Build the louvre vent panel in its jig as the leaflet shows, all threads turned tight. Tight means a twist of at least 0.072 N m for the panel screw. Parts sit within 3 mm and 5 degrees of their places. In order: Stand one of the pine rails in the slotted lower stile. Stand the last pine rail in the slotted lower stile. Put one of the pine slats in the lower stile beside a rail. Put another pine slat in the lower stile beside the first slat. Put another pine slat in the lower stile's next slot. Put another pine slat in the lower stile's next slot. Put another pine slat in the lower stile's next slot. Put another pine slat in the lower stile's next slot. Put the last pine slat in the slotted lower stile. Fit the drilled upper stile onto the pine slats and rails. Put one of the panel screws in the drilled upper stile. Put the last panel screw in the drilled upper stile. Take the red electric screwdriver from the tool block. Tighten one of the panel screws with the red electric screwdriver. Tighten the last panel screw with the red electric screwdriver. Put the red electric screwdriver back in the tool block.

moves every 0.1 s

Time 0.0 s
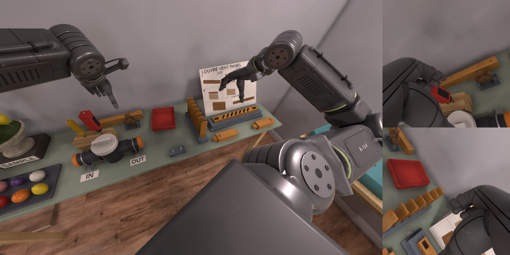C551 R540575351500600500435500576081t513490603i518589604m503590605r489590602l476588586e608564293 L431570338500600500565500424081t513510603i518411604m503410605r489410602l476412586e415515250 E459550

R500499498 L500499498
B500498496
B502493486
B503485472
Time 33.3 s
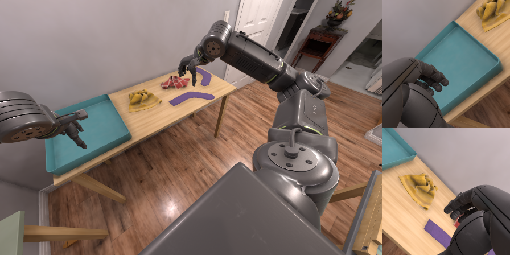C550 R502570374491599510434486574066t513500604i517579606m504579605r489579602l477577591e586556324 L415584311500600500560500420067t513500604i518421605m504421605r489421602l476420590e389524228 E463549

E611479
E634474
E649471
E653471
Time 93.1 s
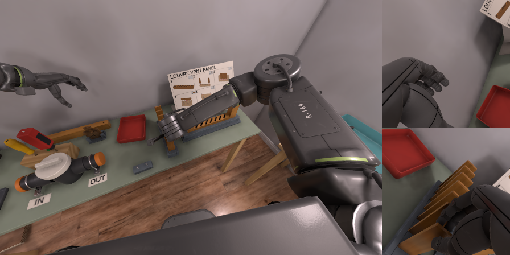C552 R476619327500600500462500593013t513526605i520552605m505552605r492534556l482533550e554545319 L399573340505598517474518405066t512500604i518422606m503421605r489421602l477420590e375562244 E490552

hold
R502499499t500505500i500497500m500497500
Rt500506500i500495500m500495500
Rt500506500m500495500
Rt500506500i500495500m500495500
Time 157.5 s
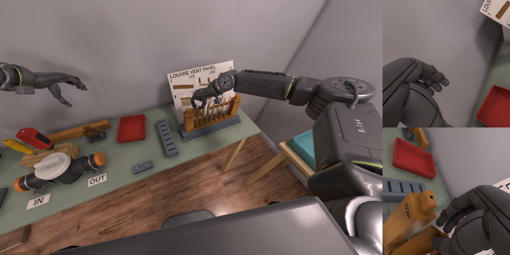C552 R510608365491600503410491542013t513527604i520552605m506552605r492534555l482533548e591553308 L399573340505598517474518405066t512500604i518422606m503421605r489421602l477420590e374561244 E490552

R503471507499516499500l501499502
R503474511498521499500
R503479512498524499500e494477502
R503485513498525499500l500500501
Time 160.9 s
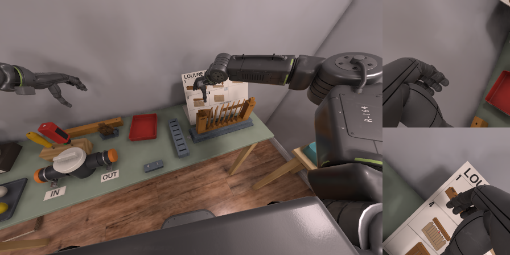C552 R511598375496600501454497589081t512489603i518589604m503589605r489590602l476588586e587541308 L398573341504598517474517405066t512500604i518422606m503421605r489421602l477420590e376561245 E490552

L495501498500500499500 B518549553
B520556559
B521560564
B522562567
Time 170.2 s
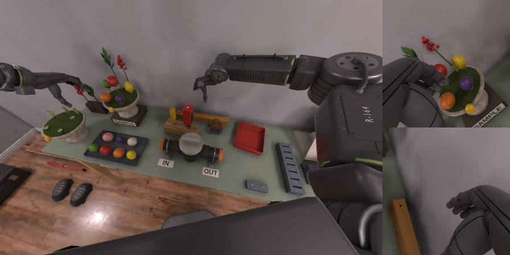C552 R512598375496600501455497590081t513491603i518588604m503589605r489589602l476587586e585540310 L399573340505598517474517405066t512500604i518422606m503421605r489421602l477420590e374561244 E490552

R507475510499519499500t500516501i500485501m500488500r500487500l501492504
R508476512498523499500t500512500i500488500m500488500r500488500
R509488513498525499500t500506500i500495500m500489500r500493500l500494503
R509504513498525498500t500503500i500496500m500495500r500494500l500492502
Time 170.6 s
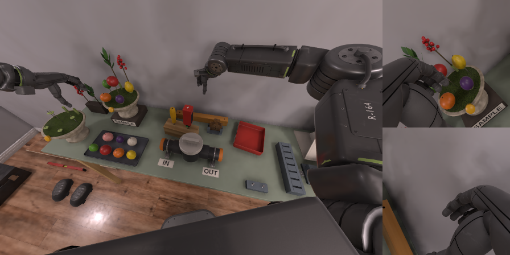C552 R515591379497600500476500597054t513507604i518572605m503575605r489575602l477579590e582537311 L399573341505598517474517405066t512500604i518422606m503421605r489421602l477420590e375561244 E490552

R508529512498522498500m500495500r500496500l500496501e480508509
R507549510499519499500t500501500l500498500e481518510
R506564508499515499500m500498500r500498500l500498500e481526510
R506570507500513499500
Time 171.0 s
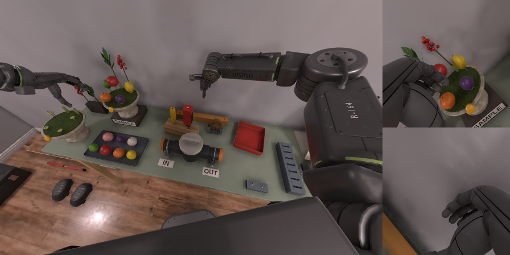C552 R517603383498600498499502600049t513508604i518570605m503570605r489571602l477574591e577541314 L399573341505598517474517405066t512500604i518422606m503421605r489421602l477420590e375561244 E490552

R506574506500513499500
R505574505500512499500
R505571505500512499500e474541506
R504564504500511500500e474537504
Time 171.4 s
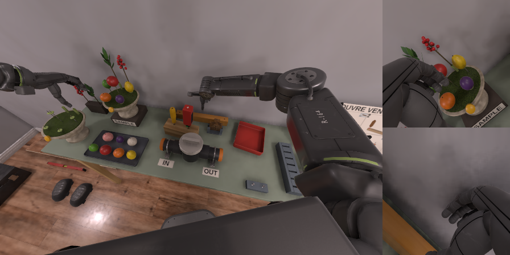C552 R518626385499600497512503599049t513508604i518570605m503570605r489570602l477572591e570553317 L399573340505598517474517405066t512500604i518422606m503421605r489421602l477420590e375561244 E490552

R504552503500509500500
R503539502500506500500
R503523501
R502512500
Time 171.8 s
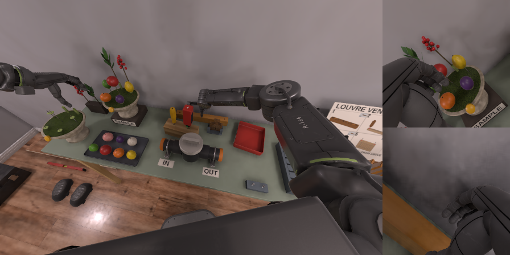C552 R519640386499600497520503598049t513508604i518570605m503569605r489570602l477572591e565561317 L399573340505598517474517405066t512500604i518422606m503421605r489421602l477420590e375561244 E490552

R502504500500501500500
hold
R501500500
Rm500502500
R501501499
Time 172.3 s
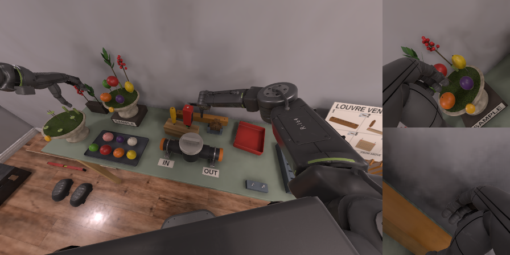C552 R519642386499600497521503598048t513508604i518570605m503569605r489570602l477572591e564562317 L399573341505598517474517405066t512500604i518422606m503421605r489421602l477420590e375561244 E490552

R501505499
R502511499
R502516500
R502519500m500502500
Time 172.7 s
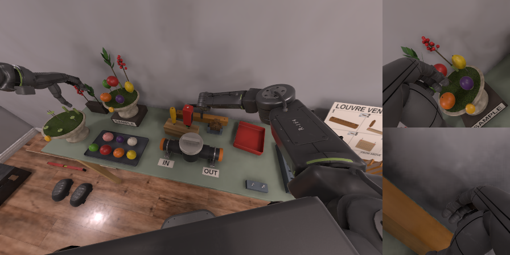C552 R519644386499600497521503598049t513508604i518570605m503570605r489570602l477572591e563564317 L399573341505598517474517405066t512500604i518422606m503421605r489421602l477420590e375561244 E490552

R502519500
R502517499
R502513499
Rm500503499
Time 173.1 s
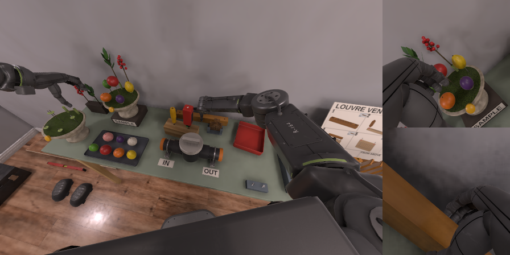C552 R520650386499600497521503598049t513508604i518570605m503570605r489570602l477572591e561568317 L399573341505598517474517405066t512500604i518422606m503421605r489421602l477420590e375561244 E490552

hold
R501500500
hold
hold
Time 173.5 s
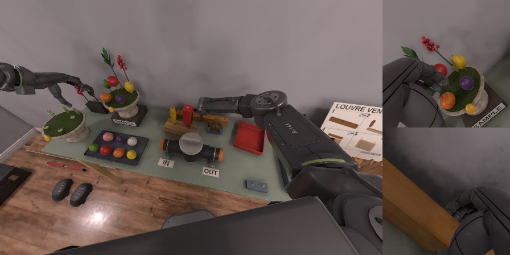C552 R519651386499600497521503598049t513508604i518570605m503570605r489570602l477572591e561569317 L399573341505598517474518405066t512500604i518422606m503421605r489421602l477420590e375561244 E490552

Rt500503500i500497500m500499500r500497500l500496500 L506494496503496500500
Rt500505500i500495500m500496500r500495500l500494500 L510489491505492500500
Rt500505500i500495500m500496500r500495500l500494500 L515488486508487501500
Rt500505500i500495500m500496500r500495500l500494500 L519491482510484501500
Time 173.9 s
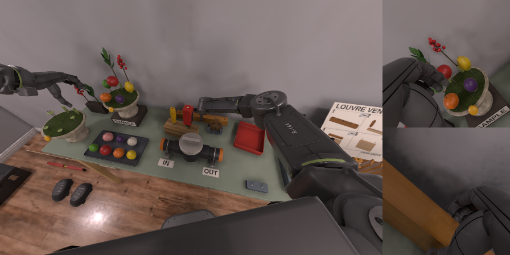C552 R520651386499600497521503598040t513513604i518565605m503566605r489566602l477566592e561569316 L401570338503597522483523404066t512500604i518422606m503421605r489421602l477420590e374560241 E490552

Rt500504500i500495500m500496500r500495500l500494500 L522495480512482501500
Rt500504500i500495500m500496500r500495500l500494500 L523497479513482500500
Rt500499500i500495500m500496501r500495500l500495500 L521498480512484500500
Ri500499500m500496501r500495500l500495500 L518498484510486499500
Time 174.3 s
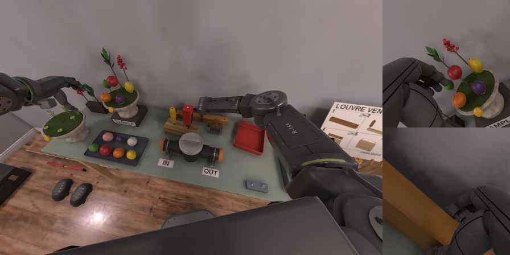C552 R519651386499600497521503598035t513514605i518560606m503561605r489560602l477559592e561569316 L407570333497594535501535406066t512500604i518422606m503421605r489421602l477420590e372558233 E490552

Ri500501500m500495500r500495500l500495500 L512499489507491499500
R501498499m500494500r501500500l500495500 L508499494
R501489499m500494500r500501500l500501500 L504499497502498500500
R501478499t500511499i500494499m500498499r500499500l501500500
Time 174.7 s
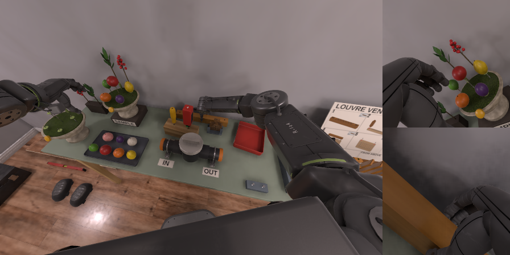C552 R519649386499600497521503598036t513511605i518562606m503557606r490559602l476556592e561568316 L409569331495592539507540408066t512500604i518422606m503421605r489421602l477420590e372558231 E490552

R501465499t502530492i499484496m500494497r500497499l501498500e508477504
R502456498t505545482i499477492m501490495r500494499l500498500
R503445497500499500500t505545479i499476491m501485494r501493498l500498500
R504437494t504545478i500474490m501483493l500498500
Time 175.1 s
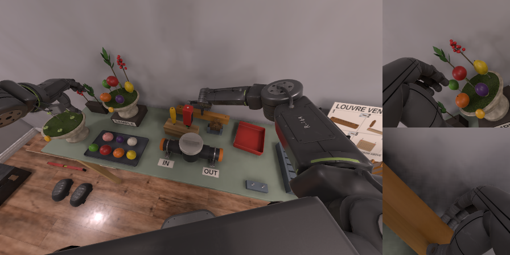C552 R520636386499600497521503598029t515517604i516559605m503558606r490557602l477555592e565560317 L410569331495592539507540408066t512500604i518422606m503421605r489421602l477420590e372558231 E490552

R505432493i500473490e521461498 Le500500502
R506429493499498500500i500473489m501483493r500495499l500498500e520460496
R506428493t503545477l500498500e519462494
R506427493499498500500e517464493
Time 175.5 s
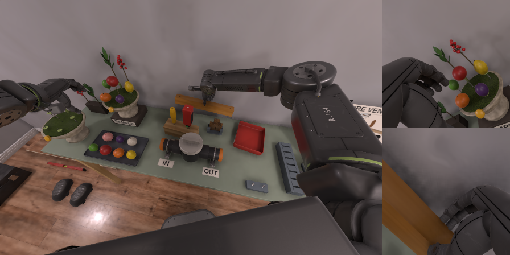C552 R521614384499600497519504598029t513517604i516559605m504558606r490555601l477552592e573548316 L409569331495592539507540408066t512500604i518422606m503421605r489421602l477420590e372558231 E490552

R506427493e516465491
R507428491500498500500e515466490
R512431486500497500500e520468487
R518435479500495500500t504539480i503474489m501480491r500497499l500501500e527471483
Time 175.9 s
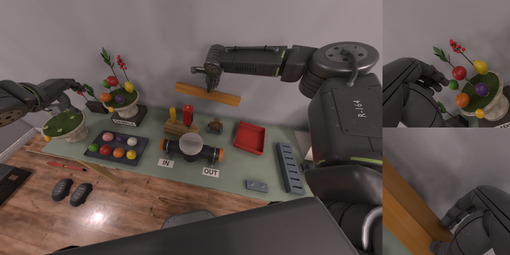C552 R524593381499600497517503599025t513521603i514558605m504559607r490551601l477551592e578537313 L409569331495592539507540408066t512500604i518422606m503421605r489421602l477420590e372558231 E490552

R528447469500492500500e539478477
R536461460499490500500e550486470
R543477452499488500500e557496464
R546488449499487500500m498478490r500499500l500499500e559504459
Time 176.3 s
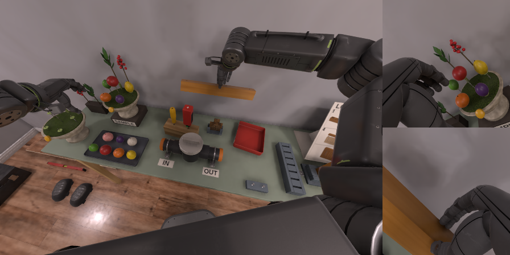C552 R534581370500600497507503600025t512521603i516558605m506560607r490549600l477552592e593531304 L409569331495592539507540408066t512500604i518422606m503421605r489421602l477420590e372557231 E490552

R545495450499487500500e556510457
R540498454499488500500e548513459
R532499462500491500500e537512465
R524500472500493500500t505538481i501473488m503479490r500499500l500501500
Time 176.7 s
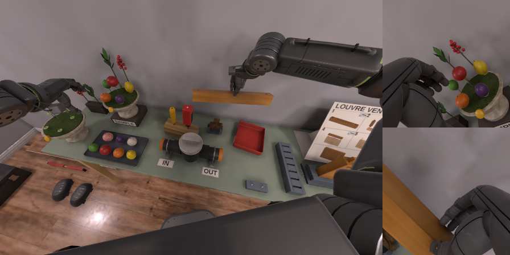C552 R546580356500600497494503600025t513521603i515558605m500559607r490548600l477551592e609535291 L409569331495592539507540408066t512500604i518422606m503421605r489421602l477420590e371558232 E490552

R515500482
hold
hold
Rt504521487i497485494m501493499r500499500l500498500
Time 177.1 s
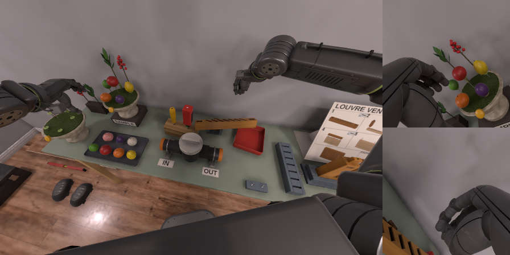C552 R549581353500600497492503600000t513545595i519543600m503542599r490548600l477552592e613536287 L409570331495592539507540408066t512500604i518422606m503421605r489421602l477420590e372558232 E490552

Rt505517490
Rt500485510i498508505m500505506r500500502l500495500
Rt500485511i499506505m500502505r500499502l500495500
Rt500487509i499503503m500500503l500495500
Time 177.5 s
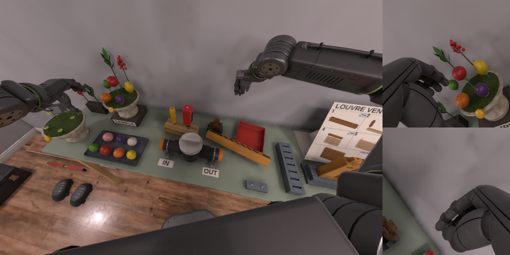C552 R549581353500600497492503600000t512547599i518547605m503542605r490547602l477547592e613536287 L409570331495592539507540408066t512500604i518422606m503421605r489421602l477420590e372558232 E490552

Rt501489507i499497501r500496501l500496500
Rt501492504i499494499r500496500
Ri499496498m500499499r500496500
Rt500493502i500496499m500499500
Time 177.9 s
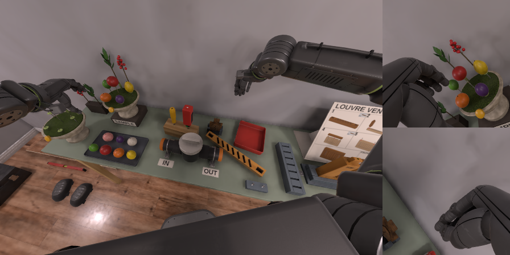C552 R549581353500600496492504600000t512545600i518546606m503541605r490543602l477544592e613536286 L409570331495592539507540408066t512500604i518422606m503421605r489421602l477420590e372558232 E490552

Ri500497499
Rt500492502
hold
Ri500498500 B500499498
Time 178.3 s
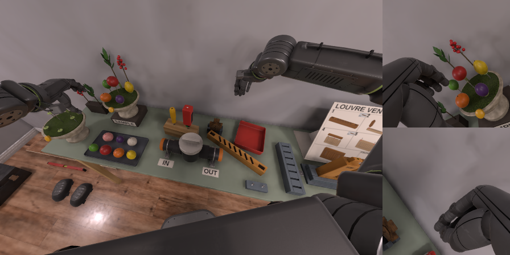C552 R549581353500600496492504600000t512544600i519545606m503540605r490542602l477544592e613536287 L409570331495592539507540408066t512500604i518422606m503421605r489421602l477420590e372558232 E490552

Ri500499500 B499493490
Rt499493502 B497484476
B495474462
B493465449
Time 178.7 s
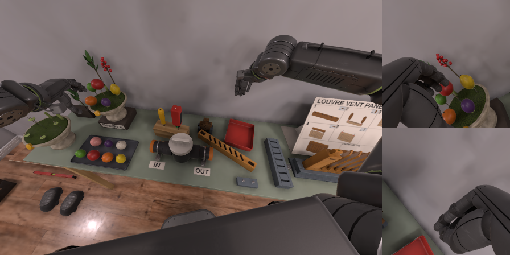C552 R550580353501600496492504600000t512543599i519545606m503539604r490542602l477544592e612537288 L410570331495592539507540408066t512500604i518422606m503421605r489421602l477420590e371558229 E490552

B491458439
B489454432
B488451428
B488450425
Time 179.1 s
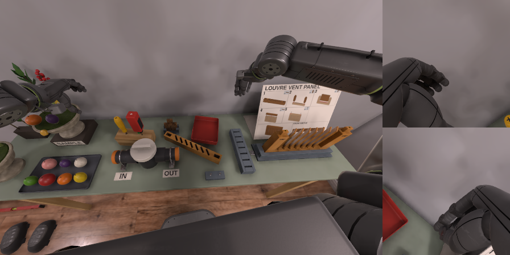C552 R549581353500600496492504600000t512542599i519545606m503539604r490542602l477544592e608536289 L409570331495592539507539408066t512500604i518422606m503421605r489421602l477420590e368558227 E490552

B488451426
B489454430
B491458438
Ri500500501 B493464447
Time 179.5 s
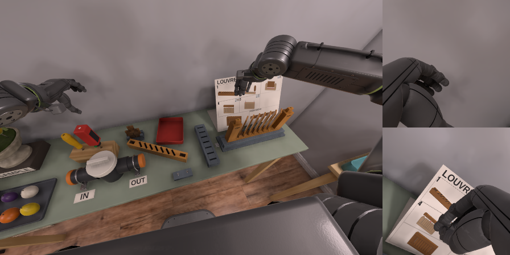C552 R549581353500600496492503600000t512542599i519545606m503539604r490542602l477544592e608536288 L409569331495592539507539408066t512500604i518422606m503421605r489421602l477420590e368558229 E490552

B494472459
Rt498493502 B496482472
B498491486
hold
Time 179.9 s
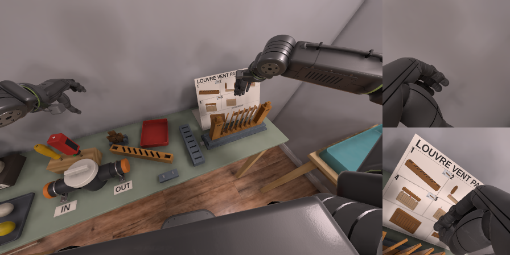C552 R548581353500600497492503600000t513541599i520545606m503538604r490542602l477544592e611536287 L409569331494592539507540408066t512500604i518422606m503421605r489421602l477420590e370558231 E490552

hold
hold
hold
hold
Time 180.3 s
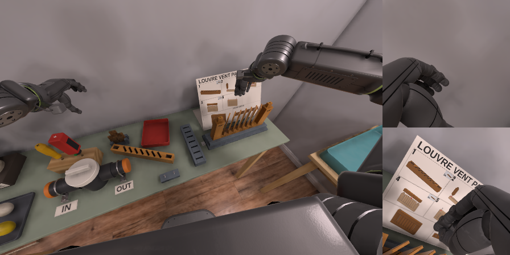C552 R549581353500600496492504600000t513541599i520545606m503538604r490542602l477544592e613536286 L409570331495592539507540408066t512500604i518422606m503421605r489421602l477420590e372558232 E490552

Rt498495501
hold
hold
Rt498495502m500502501 L504508498499501500500t500495500i500503500m500504500r500503500l500502501
